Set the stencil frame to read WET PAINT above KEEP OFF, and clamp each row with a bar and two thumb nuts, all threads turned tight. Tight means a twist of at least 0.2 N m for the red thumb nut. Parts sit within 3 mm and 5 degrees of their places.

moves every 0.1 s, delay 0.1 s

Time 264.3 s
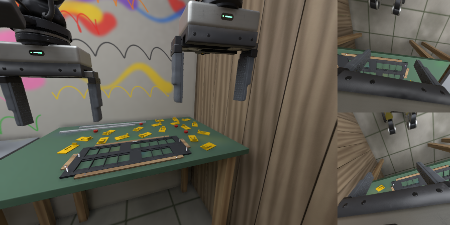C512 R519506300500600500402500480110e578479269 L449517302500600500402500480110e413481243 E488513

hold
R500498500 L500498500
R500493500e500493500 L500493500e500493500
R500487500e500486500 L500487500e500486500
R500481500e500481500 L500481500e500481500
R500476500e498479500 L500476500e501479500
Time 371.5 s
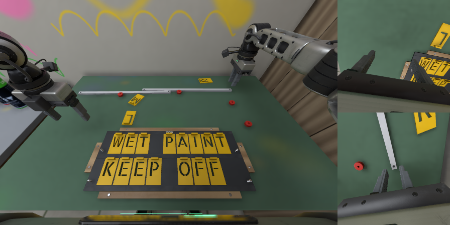C549 R580586373500600500500500600031e587529301 L418577308500600500600500498090e373518252 E500550

R446495500
R442497500
R440499500
R440501500
R443504500
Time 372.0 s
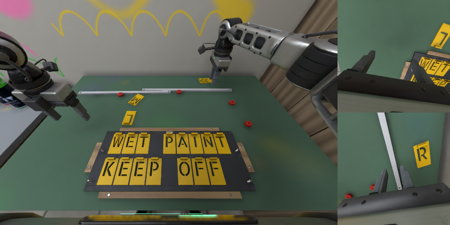C549 R552584373500600500500500600031e576528305 L418577308500600500600500498090e373518252 E500550

R447506500
R456510500
R468514500
R482511501
hold
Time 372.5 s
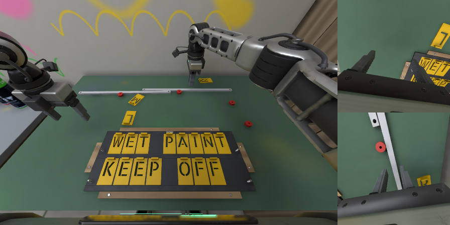C549 R527588372500600500500500600031e558530307 L418577308500600500600500498090e373518252 E500550

hold
hold
R500510499
R499519499
R499522499
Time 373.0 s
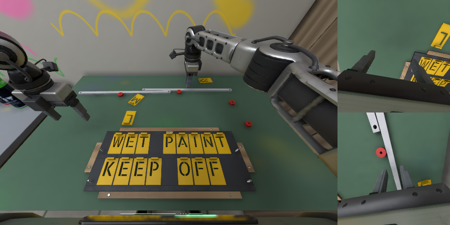C549 R525589373500600500500500600031e556531307 L418577308500600500600500498090e373518252 E500550

R499517500
R500512500
R500507500500500500469
hold
R500501500
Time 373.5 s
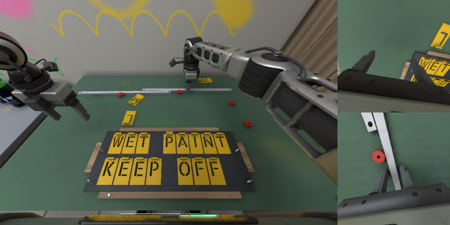C549 R525598372500600500500500600030e555536307 L418577308500600500600500498090e373518251 E500550

hold
R500500500
R500496500
R500490500
R500477500
R499467499
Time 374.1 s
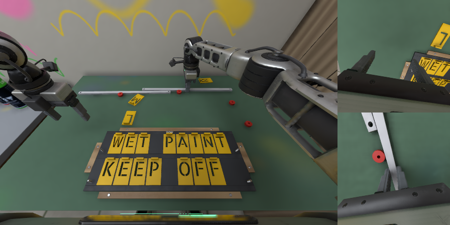C549 R525598372500600500500500600016e555535307 L418577308500600500600500498090e373518251 E500550

R496469490
R494478478
R491487464e537488496
R488491454e537491494
R485494446e534493492
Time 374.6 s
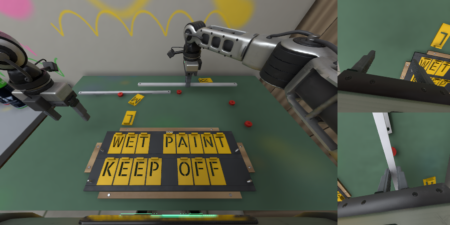C549 R523585366501600501500499600016e566528307 L418577308500600500600500498090e373518251 E500550

R483495441e526493493
R482496439
R483498438
R483499439
R482500439
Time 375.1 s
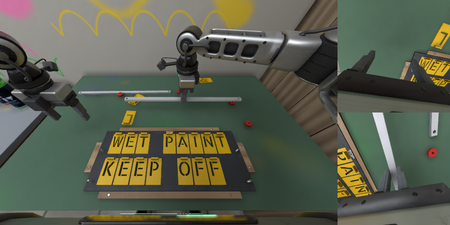C549 R514582333500600501500499600016e579524303 L418577308500600500600500498090e373518251 E500550

R482503439
R482505439
R483506442
R484506446
R487510456
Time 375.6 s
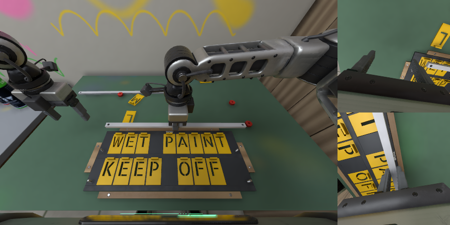C549 R505584302500600501500499600016e577524304 L418577308500600500600500498090e373518252 E500550

R490514468
R494514482
R498510493
R500505499
hold
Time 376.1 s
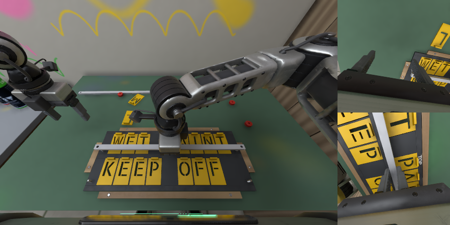C549 R501590287500600500500500600016e570528306 L418577308500600500600500498090e373518251 E500550

hold
R500502501
R500504501
R500505500
R500505500
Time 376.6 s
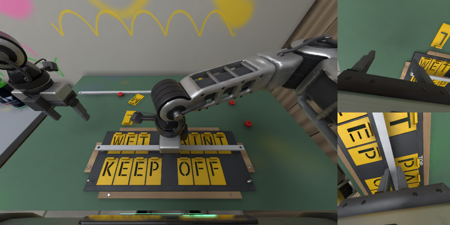C549 R501591287500600500500500600016e570529306 L418577308500600500600500498090e373518251 E500550

R500507500
R500508500
R500508500
R499506500
R499504500
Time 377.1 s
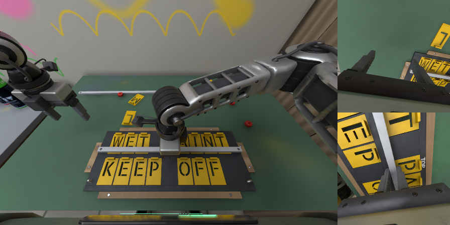C549 R501595287500600500500500600016e570531306 L418577308500600500600500498090e373518251 E500550

R500503500500500500510
hold
hold
hold
R500498500
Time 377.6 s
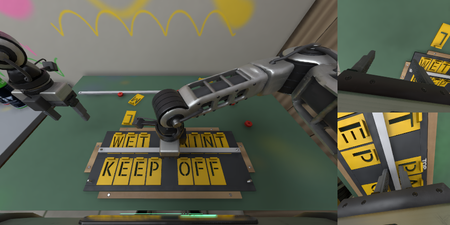C549 R501597288500600500500500600026e570532306 L418577308500600500600500498090e373518251 E500550

R500484500
R502471500e503479499
R510471502e512479497
R522480505
R536488509
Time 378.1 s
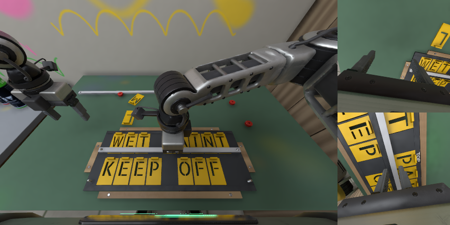C549 R502587288500600500500500600026e572525306 L418577308500600500600500498090e373518252 E500550

R546492512
R553494514
R557495514
R559495514
R559494515
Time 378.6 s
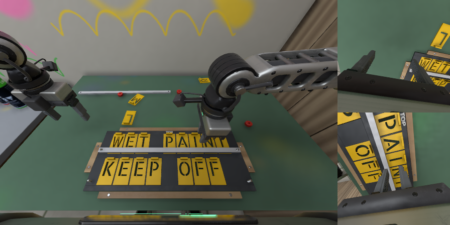C549 R530582295500600500500500600026e599524293 L418577308500600500600500498090e373518251 E500550

R559494515
R559494515e536500451
R558494515e530500452
R557494514e523503456
R555494513e517503461
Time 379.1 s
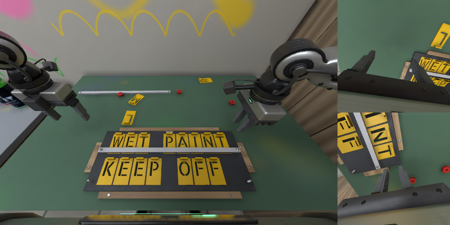C549 R561579303500600500500500600026e622525267 L418577308500600500600500498090e373518251 E500550

R551495513
R541496511
R529497508
R515498504
hold
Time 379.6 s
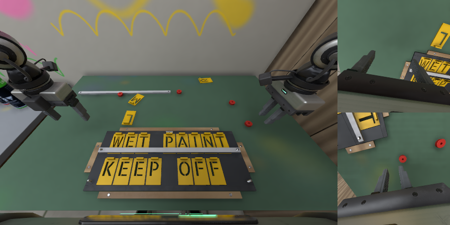C549 R582577308500600500500500600026e628526252 L418577308500600500600500498090e373518251 E500550

R500500500
hold
R500500500
R500496500e500495500 L500496500e500495500
R500489500e500488500 L500488500e500488500
R500481500e500481500 L500481500e500481500
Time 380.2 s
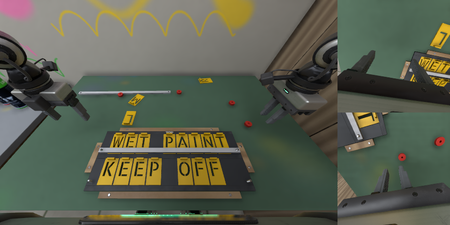C549 R583577308500600500500500600026e628527252 L418577308500600500600500498090e373519251 E500550

R500475500e500478500 L500475500e500478500
R500472500e500477500 L500473500e500477499
R500478500e500480500 L500478500e500480500
R500480500e500481500 L500480500e500481500
R500483500e500481500 L500483500e500482500
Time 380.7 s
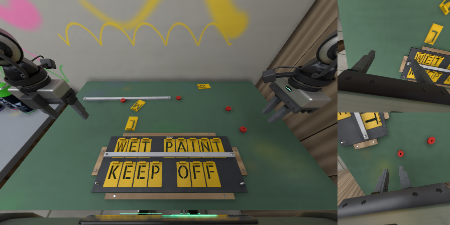C549 R583575308500600500500500600026e628527252 L418575308500600500600500498090e373519251 E500550

R500484500e500482500 L500484500e500483500
R499484500e500484500 L500484500e500483500
R499484500e500484500 L500484500e500483500
R500486500e500484500 L500486500e500484500
R500491500e500486499 L500491500e499486500
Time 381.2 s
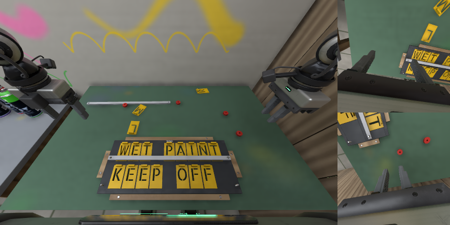C549 R583575308500600500500500600026e628526252 L418575308500600500600500498090e373519251 E500550

hold
R500500500 L500500500
hold
hold
L501500501500501500491
L505505509500507500500
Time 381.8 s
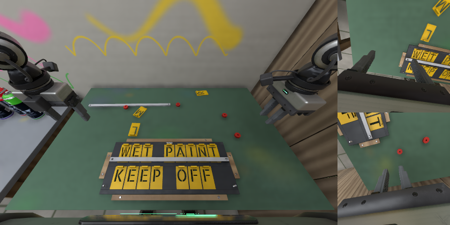C549 R583577308500600500500500600026e628526252 L418577308500600500600500498090e373519252 E500550

L510511519500514500472
L516518530500522500500
L520523539500529500479
L523526545500534500500
L525528548501536500490e532500550
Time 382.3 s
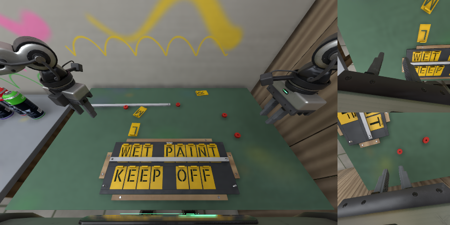C549 R583577308500600500500500600026e628526252 L424584320500600499595500468041e379515266 E500550

L526529550501537500500e536505548
L526530550501537500500e539511545
L527530550501537499500
L526529549501537499500
L524528547501535500500
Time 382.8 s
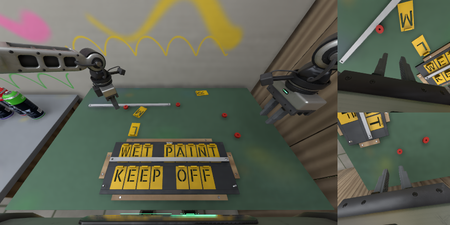C549 R583577308500600500500500600026e628526252 L436598343500600499560500420031e399519291 E500550

L522526544501532500500
L518526535501526500500
L513524525501519500500
L506515513501510500500
L502505505
